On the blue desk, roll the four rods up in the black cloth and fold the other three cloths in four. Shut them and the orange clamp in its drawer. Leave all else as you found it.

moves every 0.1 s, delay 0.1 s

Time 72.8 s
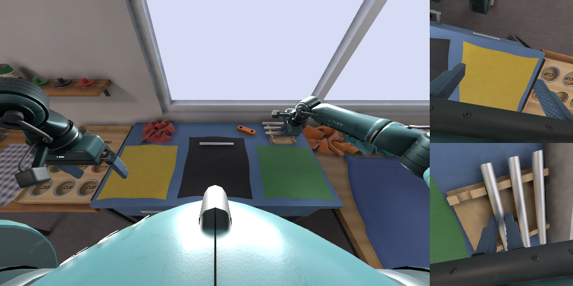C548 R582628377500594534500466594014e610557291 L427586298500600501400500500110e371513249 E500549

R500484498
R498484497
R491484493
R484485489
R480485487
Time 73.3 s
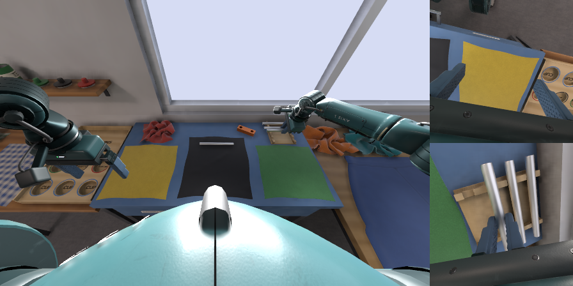C548 R581621375500594534500466594014e613554289 L427586298500600501400500500110e371513249 E500549

R478487487
R468493487497500500500
R458499487494500500500
R451502488492500500500
R451502488492500500500
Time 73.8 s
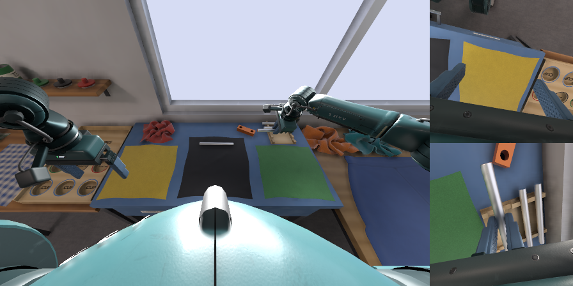C548 R566616368500595530500470595014e611552292 L427586298500600501400500500110e371513249 E500549

R452502487492500500500e473500521
R452502487492500500500e471499521
R451502488492501501500
R451502487492501501500
R452501487492500500500
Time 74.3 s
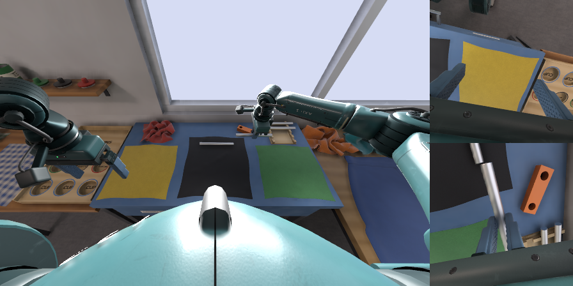C548 R541617361500599516501484599014e596553302 L427586298500600501400500500110e372513249 E500549

R452502487492500500500
R452502487492500500500
R454503488493500500500
R459507493496500501500
R467512498
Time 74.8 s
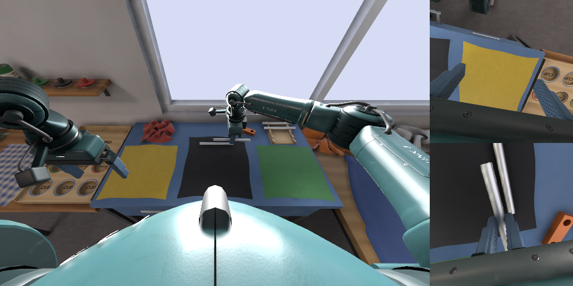C548 R516618354500600502501498600014e577555310 L427585298500600501400500500110e372513249 E500549

R471515500
R474515500500500500500
R483517500
R494517500
R501512500
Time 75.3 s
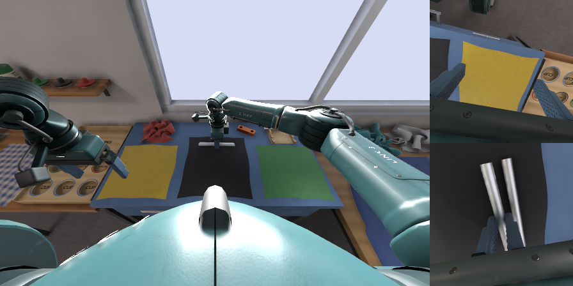C548 R502625354500600500501500600014e563559311 L427585298500600501400500500110e372513249 E500549

hold
hold
hold
R500500500
R500502500
R500503500
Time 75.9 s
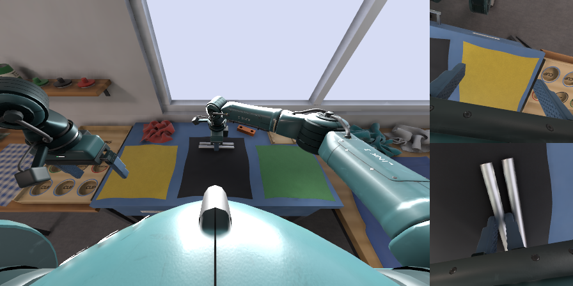C548 R502628354500600501501499600014e563560311 L427585298500600501400500500110e371513249 E500549

R500503500
R500502500
R500503500
R500503500
R500503500
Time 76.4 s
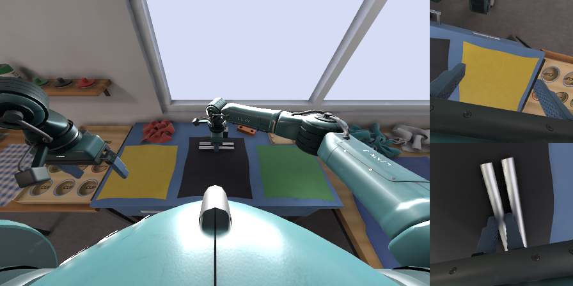C548 R502630354500600501501499600014e562561310 L427585298500600501400500500110e371513249 E500549

R500500500
hold
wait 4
R500500500500500500510
R500500500500500500507
hold
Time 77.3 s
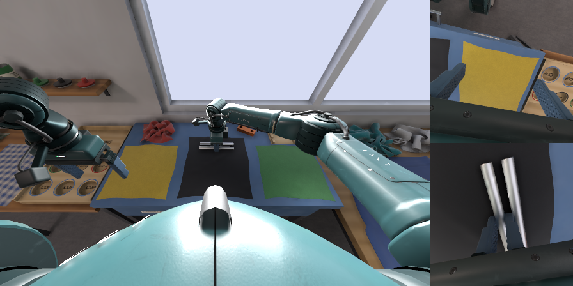C548 R502630354500600501501499600017e562561310 L427585298500600501400500500110e371513249 E500549

hold
hold
R500492500
R500483500
R500484500
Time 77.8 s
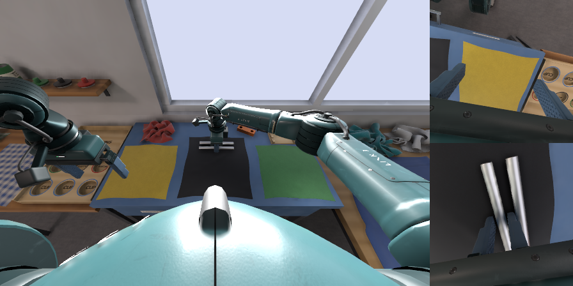C548 R502629354500600500501500600021e562561311 L427585298500600501400500500110e371513249 E500549

hold
hold
R500500500
hold
R505493501
R512485502
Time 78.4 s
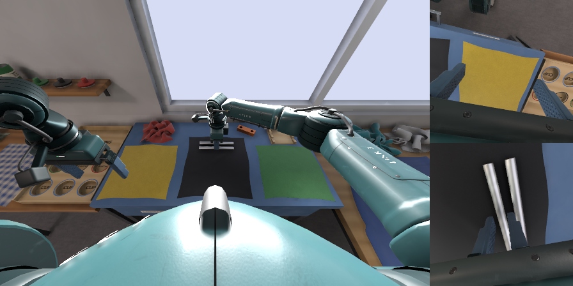C548 R502625354500600501501499600021e563559311 L427585298500600501400500500110e371513249 E500549

R518479503
R519479503
R527485507502500500500
R537492513504500500503
R544496516506500500500
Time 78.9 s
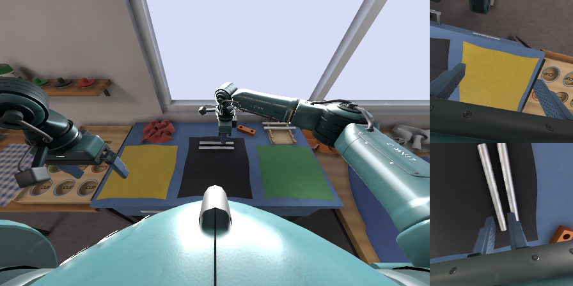C548 R511616356500600502501498600021e572554311 L427585298500600501400500500110e372513249 E500549

R545497517507499500500
R545497517507499499500
R545497517506500499500
R545497517507500500500
R546497517507500500503
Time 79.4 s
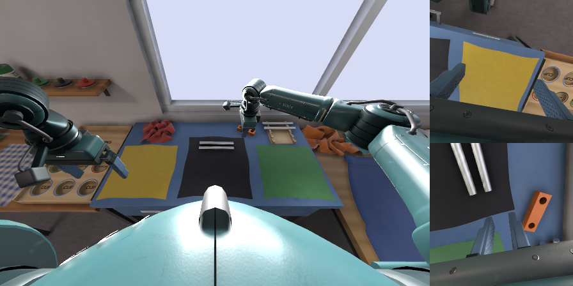C548 R534615364500599513500487599024e589552306 L427585298500600501400500500110e371513249 E500549

R545498516507500500500
R545497517507500500500
R545497517507499500500
R545497517507500500503
R545498517507500499500
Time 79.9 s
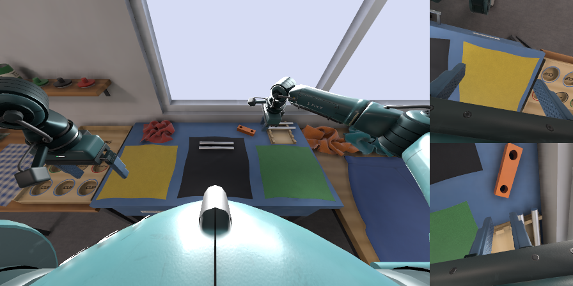C548 R557613373500597525500475597027e602551299 L427585298500600501400500500110e371513249 E500549

R545498517506500499500
R542509515504500500500
R538522513502500500500
R525526510
R510519507
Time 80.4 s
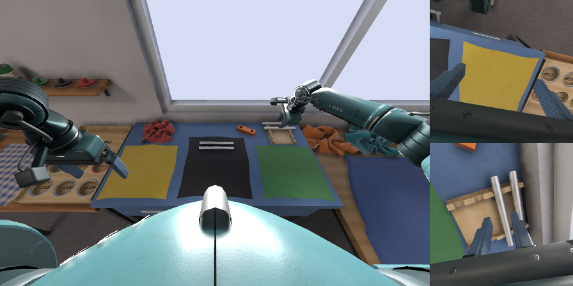C548 R579617382500594534500466594030e608553295 L427585298500600501400500500110e371513249 E500549

R500514505
R499513504
R500513505
R500513505
R500509503
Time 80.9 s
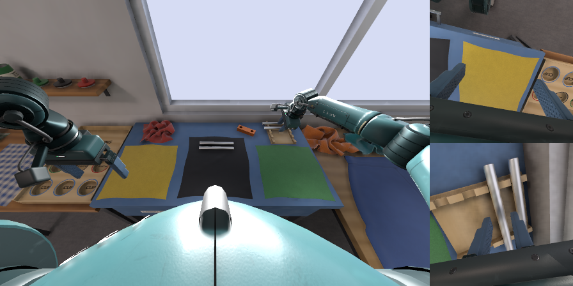C548 R582625385500594534500466594030e604556296 L427585298500600501400500500110e371513249 E500549

hold
hold
R500500500500500500478
hold
hold
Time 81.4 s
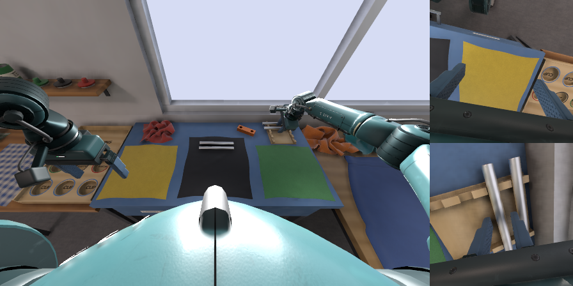C548 R582628385500594534499466594027e603558297 L427585298500600501400500500110e371513249 E500549

hold
hold
hold
R500494499
R500488498
R501483498
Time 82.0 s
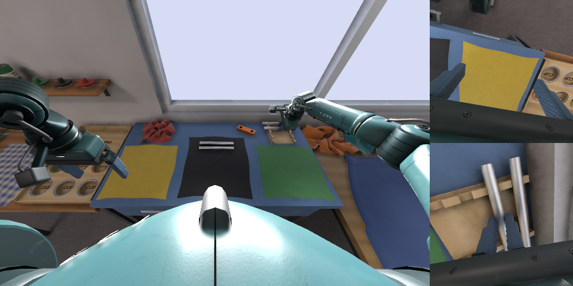C548 R582627385500594534499466594014e603557297 L427585298500600501400500500110e371513249 E500549

R498484497
R492484493
R484485489
R480486487
R479487486
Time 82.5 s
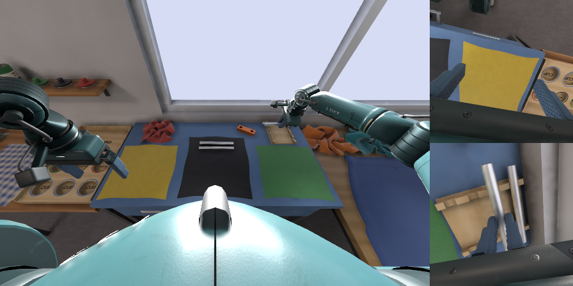C548 R579619382500594534499466594014e607554295 L427585298500600501400500500110e371513249 E500549

R471492484497500500500
R463498480494500500500
R458502478493500500500
R459502478493501501500
R459502478493501501500
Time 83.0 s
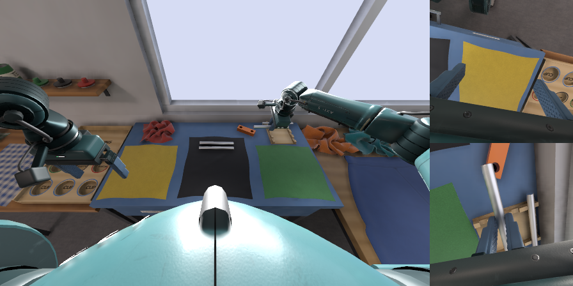C548 R563616373500596528500472596014e605552296 L427585298500600501400500500110e372513249 E500549

R459502478493500500500
R457502478493500500500
R458502479493500500500
R458502478493500500500
R459502478493500500500
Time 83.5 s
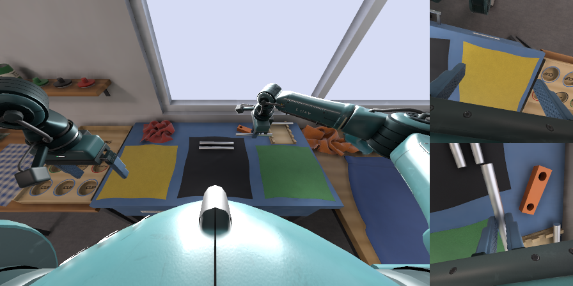C548 R541617362500599516501484599014e596554302 L427585298500600501400500500110e372513249 E500549

R459502478493500501500
R459502478493501501500
R459501478493501500500
R460502480494500500500
R464507487496500500500
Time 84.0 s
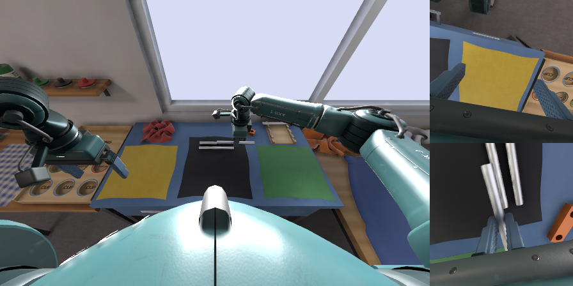C548 R520617350500600504502496600014e583556308 L427585298500600501400500500110e371513249 E500549

R469512495
R472514500
R474515501
R483517501
R493518500
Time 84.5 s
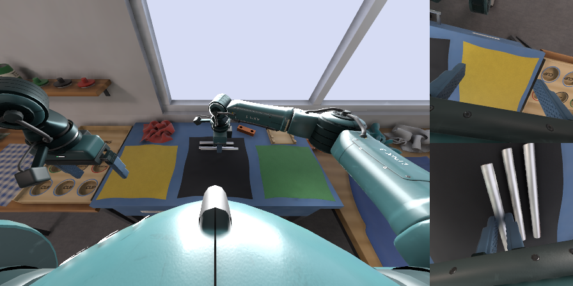C548 R504623347500600500502500600014e569559310 L427585298500600501400500500110e372513249 E500549

R500512500
hold
hold
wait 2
R500501500
R500502500
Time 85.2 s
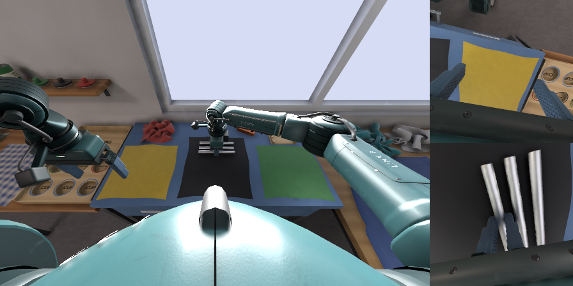C548 R502628347500600500502500600014e567562310 L427585298500600501400500500110e371513249 E500549

R500503500
R500503500
R500503500
R499503500
R499503500
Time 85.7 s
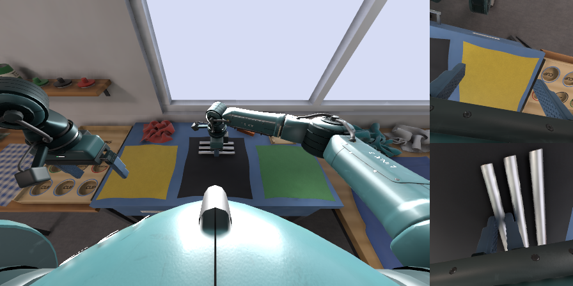C548 R502630347500600500502500600014e566562310 L427585298500600501400500500110e371513249 E500549

R500503500
R500500500
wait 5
R500500500500500500510
R500500500500500500507
hold
hold
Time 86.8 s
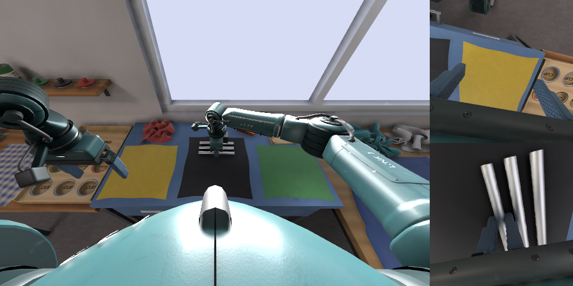C548 R502630347500600500502500600014e566563310 L427585298500600501400500500110e371513249 E500549

hold
hold
R500495500
R500485500
R501483500
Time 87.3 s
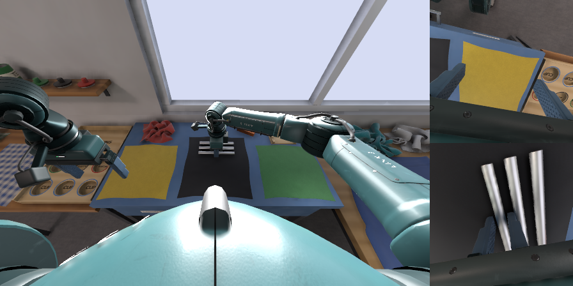C548 R502629347500600500502500600021e566562310 L427585298500600501400500500110e371513249 E500549

hold
R500498499
hold
hold
hold
R507492502
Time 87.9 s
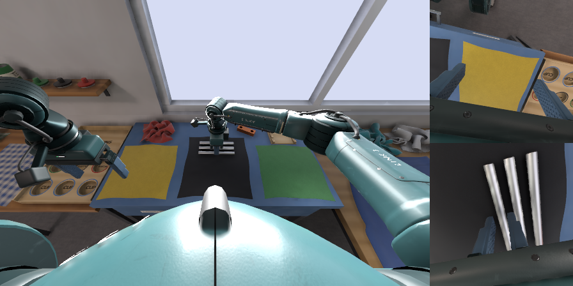C548 R502625347500600500502500600021e567560310 L427585298500600501400500500110e371513249 E500549

R514484503
R518478504
R520480505
R529486513503500500500
R539494521506500500503
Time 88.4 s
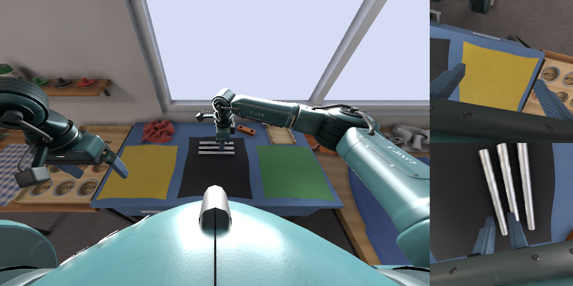C548 R508617348500600500502500600021e573556310 L427585298500600501400500500110e371513249 E500549

R545498527508499500500
R545498527508499500500
R546497527509500500500
R545497527509500500500
R545497528508500500500
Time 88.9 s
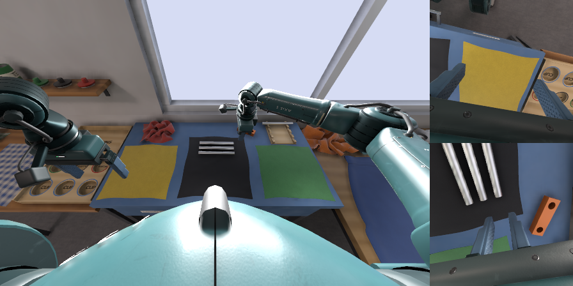C548 R530615361500599513501487599024e589554306 L427585298500600501400500500110e372513249 E500549

R545497528508500500503
R545497528509500499500
R545497527509499499500
R545497527508499500500
R545498527508500500500
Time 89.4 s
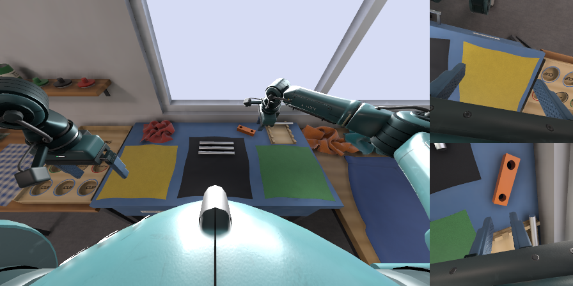C548 R553614375500596528500472596027e599552301 L427585298500600501400500500110e371513249 E500549

R545498527508500500500
R544500526508500500500
R542511521506500500500
R536524516
R522525511
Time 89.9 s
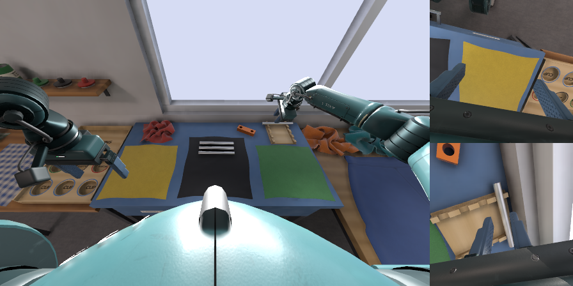C548 R576615389499592540500460592027e604553297 L427585298500600501400500500110e371513249 E500549

R507517508
R500512506
R499513505
R500513505
R499512505
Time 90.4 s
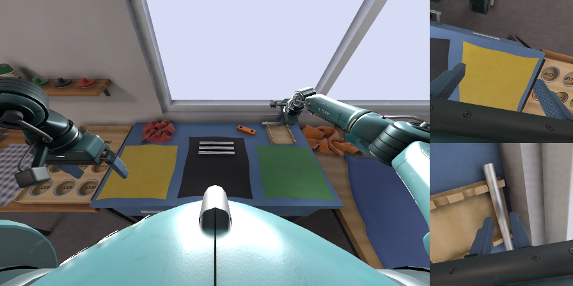C548 R582624393499591541500459591027e599558299 L427585298500600501400500500110e372513249 E500549

R500507504
hold
hold
hold
R500500500500500500481
hold
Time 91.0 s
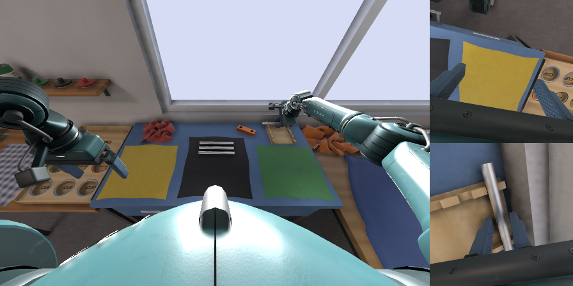C548 R582628395499591541500459591027e597559300 L427585298500600501400500500110e371513249 E500549

hold
hold
hold
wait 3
R500494499
R500488498
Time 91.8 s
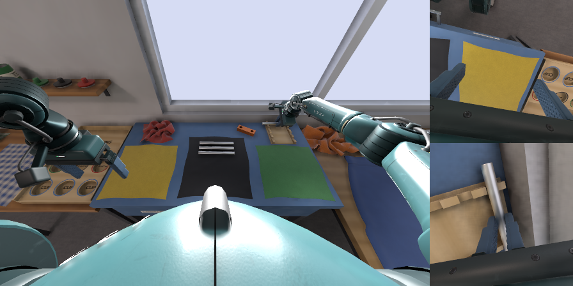C548 R582628395499591541500459591014e597559300 L427585298500600501400500500110e371513249 E500549

R500484498
R498484497
R492485493
R484485489
R480485486
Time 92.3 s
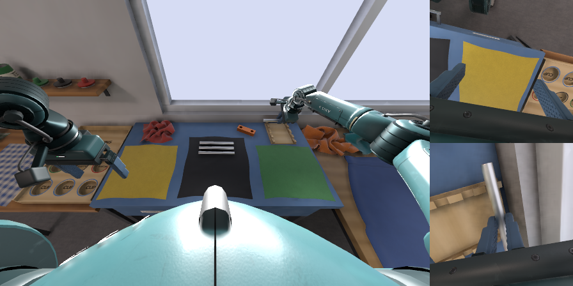C548 R581621393499591541500459591014e601556299 L427585298500600501400500500110e371513249 E500549

R478486485499500500500
R471493478496500500500
R462499472493500500500
R458502468492500500500
R458501468491500500500
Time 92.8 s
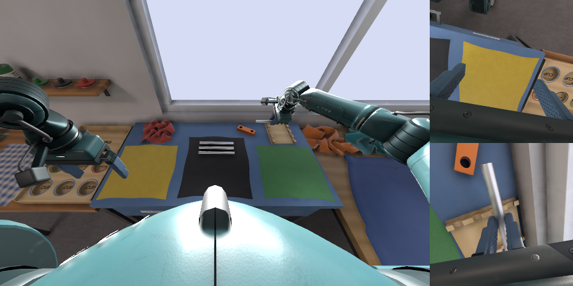C548 R567616382500593537500463593014e604554297 L427585298500600501400500500110e371513249 E500549

R459502467491501500500
R459502467491501500500
R458502467491500500500
R458502468491500500500
R458502467492500501500
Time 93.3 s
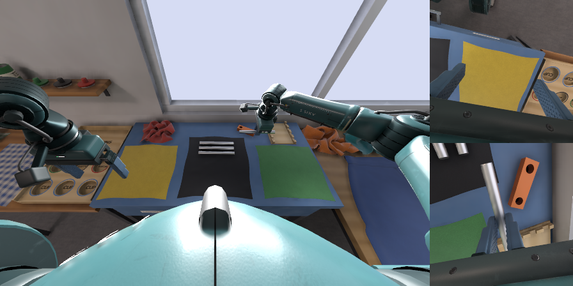C548 R546616365501598522501478598014e599554301 L427585298500600501400500500110e371513249 E500549

R458502467492500501500
R459502468492500500500
R458502467491500500500
R459502467491501500500
R460502470492501500500
